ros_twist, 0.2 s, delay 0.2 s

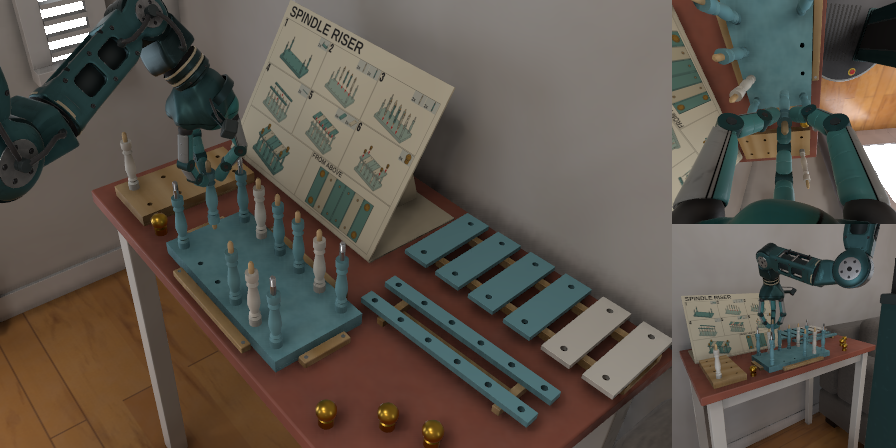R 379 137 163, 0 1 -100, -89 45 1, 13, tips 0 -14 152, 14 8 152, -12 7 152. Base. Camera 114 -722 763, 38 69 -62, 88 -48 1

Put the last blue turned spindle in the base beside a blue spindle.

twist: {linear: {x: -0.050, y: -0.124, z: -0.041}, angular: {x: 0.01, y: 0.02, z: -0.11}}
gripper: {position: 0.000}
thumb: {thumb_x: 0.000, thumb_y: 0.000, thumb_z: 0.000}
index: {index_x: 0.000, index_y: 0.000, index_z: 0.000}
middle: {middle_x: 0.000, middle_y: 0.000, middle_z: 0.000}
cmd_vel: {linear: {x: 0.000, y: 0.000}, angular: {z: 0.00}}
